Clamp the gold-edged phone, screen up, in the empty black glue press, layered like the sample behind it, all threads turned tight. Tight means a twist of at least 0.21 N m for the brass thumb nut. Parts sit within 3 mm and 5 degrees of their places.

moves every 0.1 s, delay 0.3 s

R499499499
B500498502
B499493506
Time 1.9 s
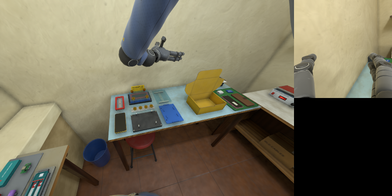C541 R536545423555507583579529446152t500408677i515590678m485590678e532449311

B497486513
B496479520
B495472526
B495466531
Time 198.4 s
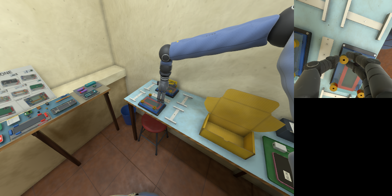C541 R530630399500600500443500417015t500480677i515517677m485519678e616510342

R497499499500548499500m500495499
R497499499500549499500
R497499499501549500500e505514502
R497499499501547500500
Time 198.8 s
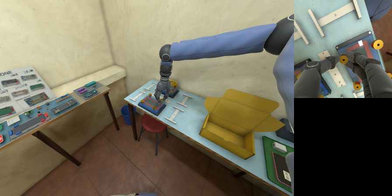C541 R530630399500600500403500477015t500480677i515517677m485518678e618516344

R498499499500546500500
R497499499500547500500e503512502
R497499499500547500500
R497499499500546500500e501505501
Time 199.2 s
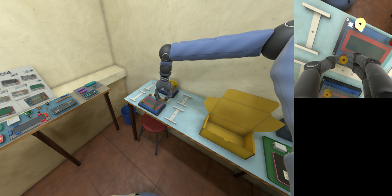C541 R530630398500600500412500548015t500480677i515517677m485518678e620521344

R497499500500545500500e496493500
R497499499501542499500t500508498i500496499
R498499499501527500500t500503499i500498500m500498500e499499500
Rt500499500i500501500m500501500e498493499
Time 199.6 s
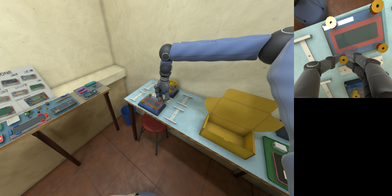C541 R529630398500600500465500593015t500480677i515517677m485518678e620521344

R498499500500499500500t500498500i500502500m500502500e496490499
R498498500500495500500t500497500i500503500m500503500e495486498
R499498499500481500500t500496500i500504500m500504500e496488498
R500498499500463500500t500496499i500505500m500505499
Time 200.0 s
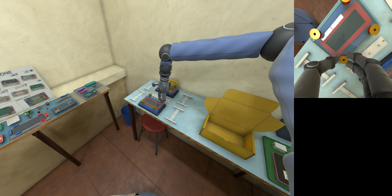C541 R529630398500600500496500600017t500479677i515517678m485519678e619519344

R500498499500454500500t500497499i500505500e497490498
R500499499500452500500m500502500
R500498500500452500500e495489498
R499498500500452500500t500501500
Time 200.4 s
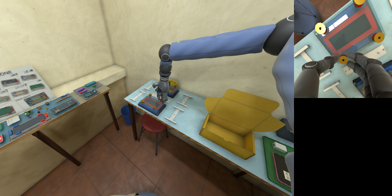C541 R529630398500600500458500591026t500474677i515522678m485523678e617513343

R499499500500451500500e494488498
R499499500500452500500
R499498500500456500500
R499498500500458500500e498498500
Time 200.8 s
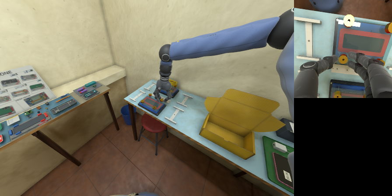C541 R530630398500600500408500539029t500473676i515524678m485525678e615507342

R500499500500456500500
R499499500500453500500
R498498500500452500500e491486498
R498499500500452500500
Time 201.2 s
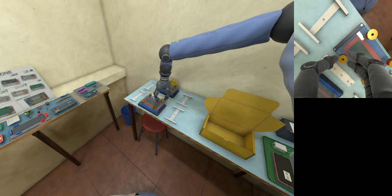C541 R530630399500600500404500473028t500474676i515525678m485525678e614504341

R498498500500451500500
R499499500500451500500e490487498
R499498500500451500500
R498498499500452500500
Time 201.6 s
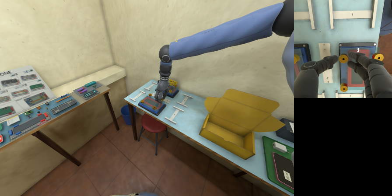C541 R529630399500600500447500415028t500474676i515525678m485525678e610498340

R498499499500452500500e488486497
R499498499500451500500
R498498498500451500500
R498498498500451500500e488486496
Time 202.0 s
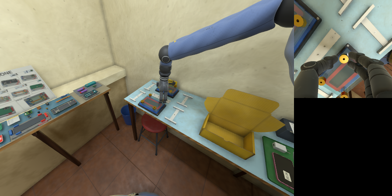C541 R529630399500600500518500402028t500474676i515525678m485525678e604491339

R499499499500451500500
R499498499500450500500e485485496
R498499498500449501500
R498498498500449501500e484486495
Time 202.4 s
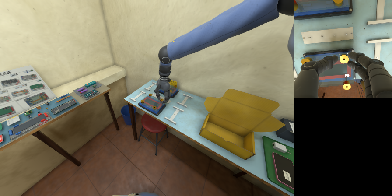C541 R529630399500600500581500441028t500474676i515525678m485525678e598484337

R499499498500449500500
R500498499500449500500
R500499498500450500500t500502500i500498500m500497500
R500498499500451500500t500504500i500496500m500495500e481487496
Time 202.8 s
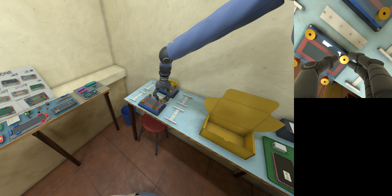C541 R529630398500600500599500514028t500474676i515525678m485525678e591476334

R499498499500452500500t500504500m500495500e477486495
R499498499500460500500t500504500i500496500m500495500
R499499498500479500500t500499500i500496500m500499500
R500499499t500499500i500496500
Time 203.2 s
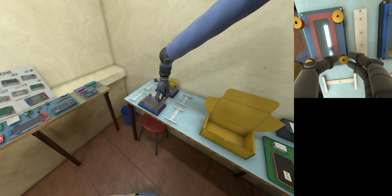C541 R529630398500600500562500578023t500477676i515522678m485522678e582470331

Ri500496500
Ri500499500
Rt500504499m500497499
Ri500499500m500496499
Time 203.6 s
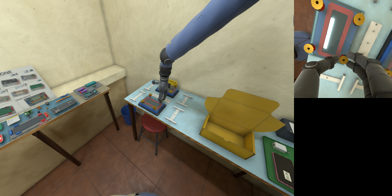C541 R529630398500600500538500593021t500476677i515518678m485520678e580468331

R499499499500508500500t500505499i500498499
R499499500500527500500i500497499m500496499
R498499500500542500500t500505498m500495498e526520510
R498499500500549500500i500497499m500494498
R499499500500551500500t500505498i500496499
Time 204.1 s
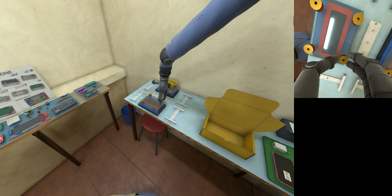C541 R529630398500600500547500588019t500478676i515518678m485520678e583470332

R498499499500552499500t500506498i500496498m500493498
R498499499500551499500
R498499500500550500500t500506498i500495498
R498499499500550500500e515518506
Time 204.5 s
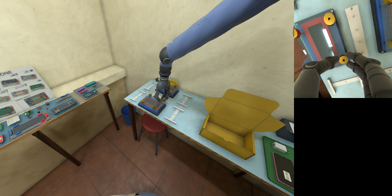C541 R529630399500600500595500533018t500478676i515517678m485520678e593478335

R499498499500549500500
R498499499500549499500
R498499499500549499500e512518507
R498498499501549500500
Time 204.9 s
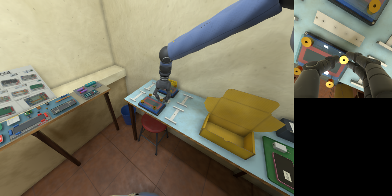C541 R529630399500600500591500458017t500479676i515518677m485520678e600486337

R498499499501549500500e511518506
R498499499500549500500
R497499499500549500500
R497499499500549500500e508517505
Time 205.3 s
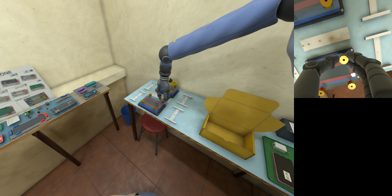C541 R529630399500600500538500407017t500479676i515518677m485520678e606493339

R498499499500549500500
R498499499500549500500
R497499499500549500500e508516504
R497499500500549499500
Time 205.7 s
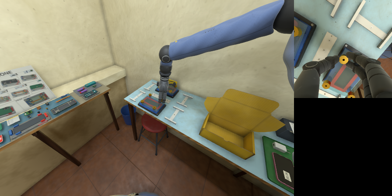C541 R530630399500600500465500406017t500478676i515517677m485519678e611500340

R498499500500549499500
R498499500501549500500e507516503
R498499500501549500500
R498499500500548500500
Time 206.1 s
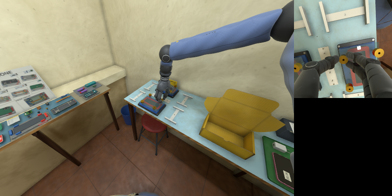C541 R530630399500600500410500455017t500478676i515517677m485519678e614507342

R498499500500548500500e505513503
R498499499500548500500
R498499499500547500500
R498499500500547499500e504514503
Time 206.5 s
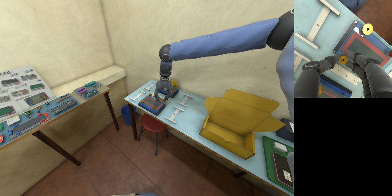C541 R530630398500600500404500527017t500478676i515517677m485518678e617512343

R498499499501547499500
R498499499501547499500e504512502
R498499499500543500500t500505498i500498499m500496498
R499499499500526500500t500502500i500499500m500499500e500502501
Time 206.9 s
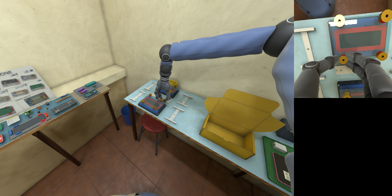C541 R529630398500600500446500584017t500478676i515517677m485518678e619518344

Rt500499500i500501500m500501500e497492499
R499498499500498500500t500497500i500502500m500502500e496489498
R499498499500492500500t500496500i500503500m500503500e497490498
R499498500500476500500i500503500m500503500
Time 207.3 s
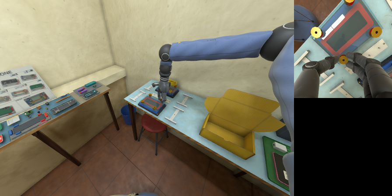C541 R529630398500600500493500600018t500477676i515517677m485519678e619518344

R500499499500460500500t500499500e496489498
R500499499500453500500i500504500m500503500
R500497500500451500500e494487498
R499498500500451500500i500503501
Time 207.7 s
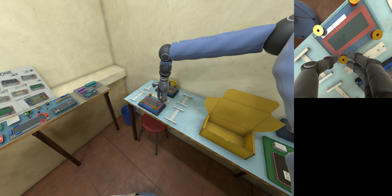C541 R529630398500600500468500595025t500474677i515520677m485522678e617513343

R499499500500451500500e495489498
R499499500500451500500i500502500
R499498500500454500500i500501500e499496499
R500498500500457500500
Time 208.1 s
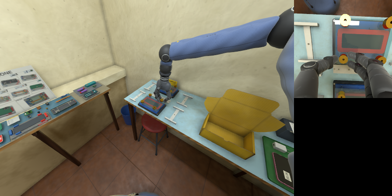C541 R530630398500600500412500548028t500474676i515524678m485525678e615507342

R500499500500458500500
R499499500500455500500e492490499
R498499500500452500500
R498498500500451500500e490486498
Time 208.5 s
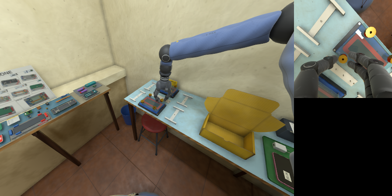C541 R530630399500600500402500481028t500474676i515525678m485525678e613504341

R498498500500451500500
R498498500500452500500e490486497
R499499499500452500500
R499499499500451500500
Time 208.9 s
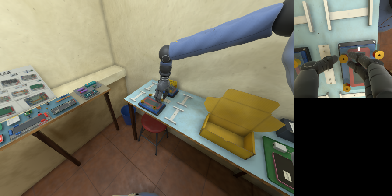C541 R529630399500600500440500420028t500474676i515525678m485525678e609497340

R498498499500451500500e488486497
R498498499500452500500
R498498499500451500500e487486497
R498499499500451500500
